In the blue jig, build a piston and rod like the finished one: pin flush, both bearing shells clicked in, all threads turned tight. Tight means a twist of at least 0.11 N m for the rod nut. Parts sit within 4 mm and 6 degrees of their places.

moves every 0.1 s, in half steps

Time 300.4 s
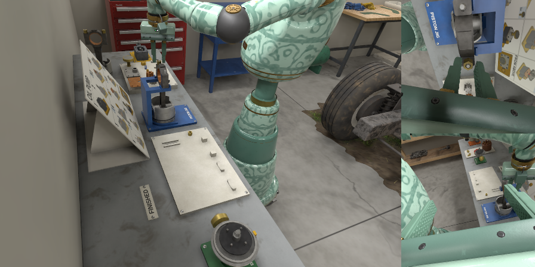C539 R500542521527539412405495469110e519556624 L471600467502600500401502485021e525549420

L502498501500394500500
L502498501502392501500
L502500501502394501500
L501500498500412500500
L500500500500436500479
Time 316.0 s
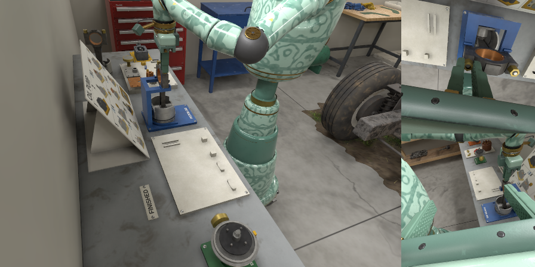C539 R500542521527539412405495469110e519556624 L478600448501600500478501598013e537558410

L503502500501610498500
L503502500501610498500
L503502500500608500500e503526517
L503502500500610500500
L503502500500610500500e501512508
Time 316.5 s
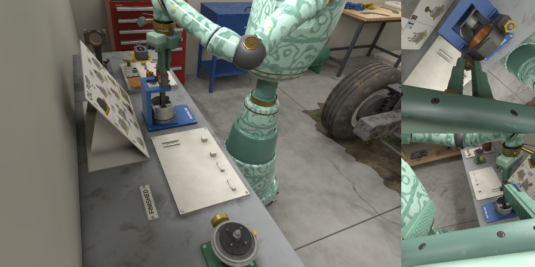C539 R500542521527539412405495469110e519556624 L478600449501600500570500571013e538565414

L503502500500606500500
L503502500500588500500
L503502500501566498500
L503502500500536500500
L503502500500514500500
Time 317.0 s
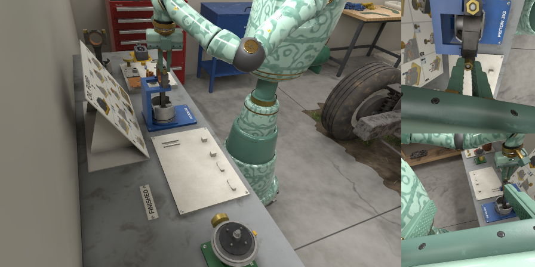C539 R500542521527539412405495469110e519556624 L478600449500600500598500520013e538567415

hold
hold
L501500498498500499510
L501498498498500499508
hold
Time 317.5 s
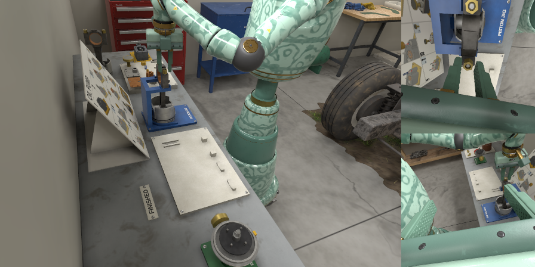C539 R500542521527539412405495469110e519556624 L478600448501600499598499520021e538566415

L503496500502492501500
L502496501502454501500
L500498500500412500500e497482488
L500500500500390500500
L500500500500386500500
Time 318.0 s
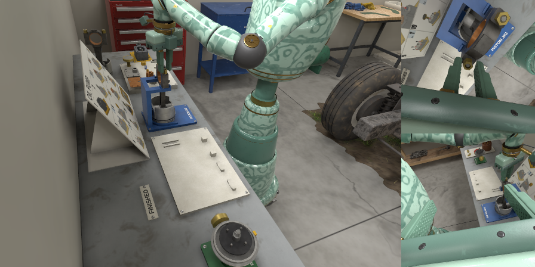C539 R500542521527539412405495469110e519556624 L478599448501600500574499567021e538563413

L500498500500386500500
L501498498500386500500e498480489
L502498501500388500500
L502498501500388500500
L501498498500388500500
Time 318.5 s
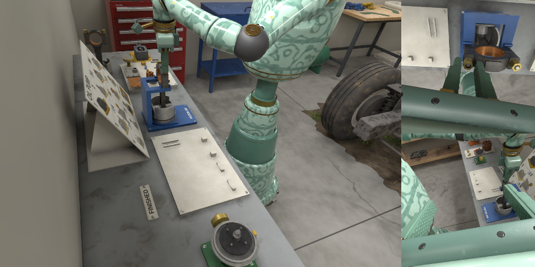C539 R500542521527539412405495469110e519556624 L478599448502600500470501595021e537557409

L500500500499386502500
L500500500499386502500
L502498501502386501500
L502498501502388501500e499486494
L502500501500386500500
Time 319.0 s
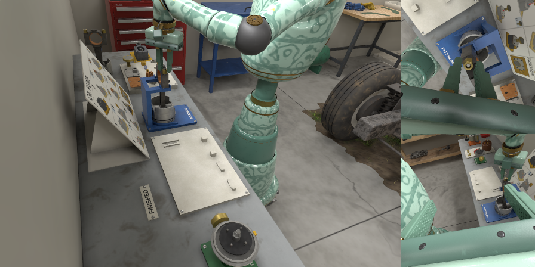C539 R500542521527539412405495469110e519556624 L478599448501600500405501532021e536551407

L500500500500386500500
L500498500500386500500
L500498500500386500500
L502498501500386500500
L503500500500386500500
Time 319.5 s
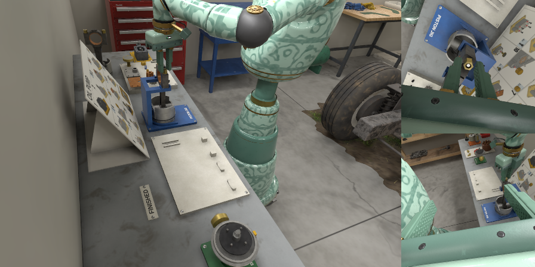C539 R500542521527539412405495469110e519556624 L478599449501600500432501427021e536546406

L501500498502388501500
L500498500502386501500
L500498500500386500500
L500498500500388500500
L502500501500390500500
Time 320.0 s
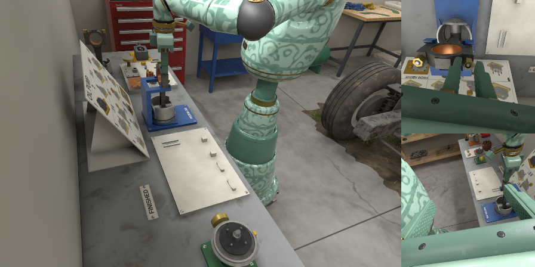C539 R500542521527539412405495469110e519556624 L478599448501600500529500404021e535541405

L502500501500408500500
L500498500500430500479e500496500
L502500501502462501500
L502500501502494501500
L502502501500544500500
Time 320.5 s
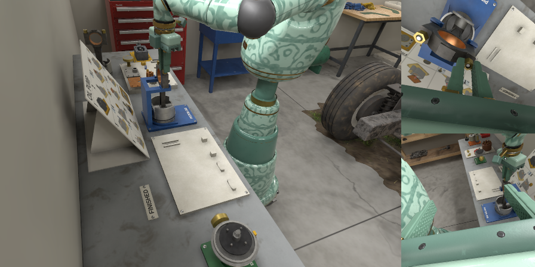C539 R500542521527539412405495469110e519556624 L478600448501600500562500421013e535539404

L502502501500588500500
L502502501500610500500
L502502501500616500500
L502502501500616500500
L502502501498616499500
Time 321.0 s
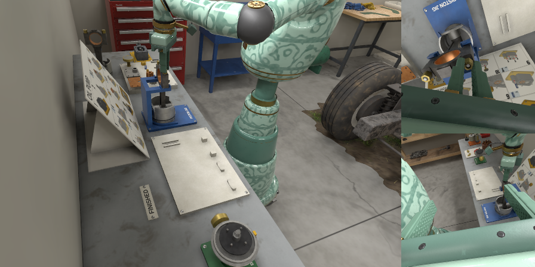C539 R500542521527539412405495469110e519556624 L478600448501600501478501402013e536543405

L502502501498616499500
L502502501500616500500
L503502500500614500500
L503502500500614500500e503526507
L503502500500616500500
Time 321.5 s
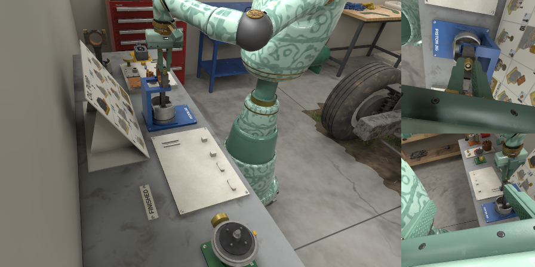C539 R500542521527539412405495469110e519556624 L478600448501600500405501470013e536548406

L503502500500616500500
L502502501500618500500
L500502500498614499500
L501502498500614500500
L501502498500616500500e503526510
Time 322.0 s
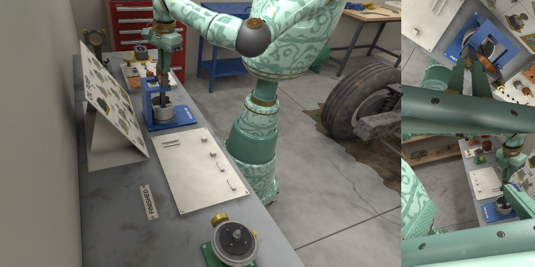C539 R500542521527539412405495469110e519556624 L478600448501600500433501574013e537553408

L501502498500616500500
L501502498500616500500
L501502498500614500500
L500502500500614500500e502528514
L502502501500614500500
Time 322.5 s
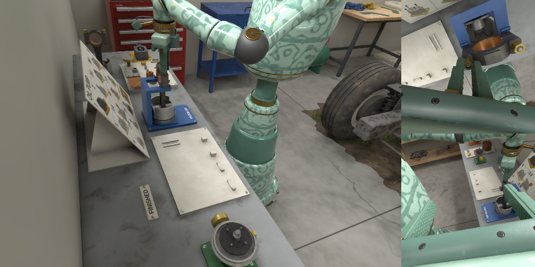C539 R500542521527539412405495469110e519556624 L478600448501600500530500595013e537559410

L502502501500616500500
L502502501500616500500
L503502500500612500500e503528517
L503502500500594500500
L502502501500572500510
